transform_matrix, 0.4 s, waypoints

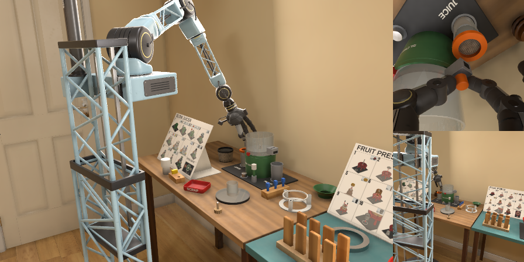R 734 24 172, 30 -30 -91, 84 54 10, 12, tips 0 -14 171, 30 96 175, 0 21 177, -30 95 176. Camera -669 -1168 707, 64 73 -25, 74 -67 -5
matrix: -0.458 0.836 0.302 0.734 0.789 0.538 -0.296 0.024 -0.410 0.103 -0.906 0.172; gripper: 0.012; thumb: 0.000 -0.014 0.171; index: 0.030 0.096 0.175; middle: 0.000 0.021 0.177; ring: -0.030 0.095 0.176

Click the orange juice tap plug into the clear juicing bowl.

matrix: -0.427 0.861 0.275 0.735 0.817 0.498 -0.291 0.021 -0.388 0.101 -0.916 0.156; gripper: 0.001; thumb: 0.000 0.011 0.160; index: 0.030 0.095 0.175; middle: 0.000 -0.029 0.149; ring: -0.030 0.094 0.177
